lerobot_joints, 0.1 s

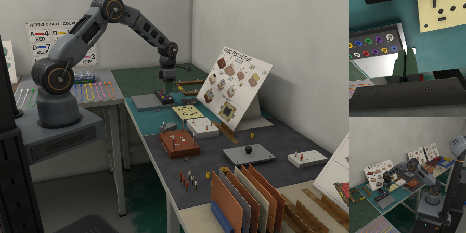R joints 2 42 87 0 51 24, 581 -15 103, 0 0 -100, -44 -90 0, 2. Torso joints 523. Base. Camera -333 -1030 557, 63 67 -40, 73 -69 -1
{"j1.pos": 1.7, "j2.pos": 42.3, "j3.pos": 86.6, "j4.pos": 0.1, "j5.pos": 51.4, "j6.pos": 24.4, "grip.pos": 2, "t1.pos": 523.1, "forward.pos": 0.0, "left.pos": 0.0, "turn_left.pos": 0.0}

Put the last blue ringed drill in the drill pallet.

{"j1.pos": -1.6, "j2.pos": 44.5, "j3.pos": 84.7, "j4.pos": 0.5, "j5.pos": 51.0, "j6.pos": 27.4, "grip.pos": 0, "t1.pos": 523.1, "forward.pos": 0.1, "left.pos": 0.0, "turn_left.pos": 0.0}
